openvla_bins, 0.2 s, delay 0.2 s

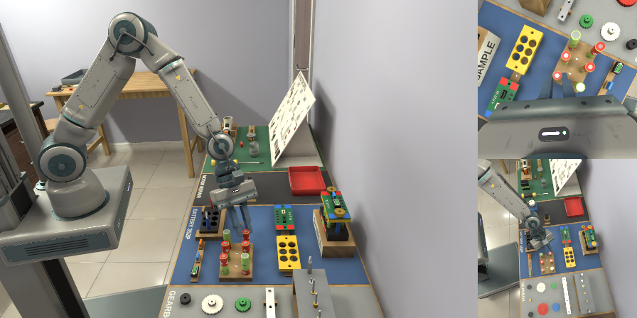R 13 184 829, 28 96 3, -89 27 -38, 17. Base. Camera 623, -6 -88 -48

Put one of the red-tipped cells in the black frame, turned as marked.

127 118 123 128 128 128 30 128 128 128
